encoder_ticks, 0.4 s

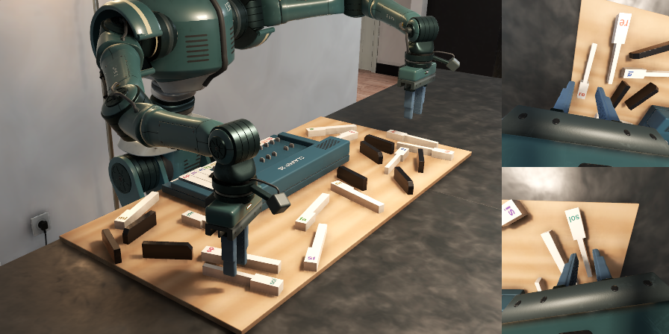R joints 70 39 -46 41 -124 97 -21, 582 -470 51, 0 -1 -100, 24 -97 1, 28. L joints 100 48 -105 82 -82 84 -150, 527 305 96, -1 1 -100, -5 -100 -1, 40. Torso joints 438. Base. Camera 1138 -1120 587, -57 72 -40, 78 62 -1
2848,2497,1521,2509,637,3155,1810,28,3188,2599,848,2985,1113,3003,337,40,438,0,0,2048

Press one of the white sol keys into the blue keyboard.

2854,2465,1510,2454,626,3121,1796,28,3187,2598,848,2983,1113,3002,336,40,438,0,0,2048
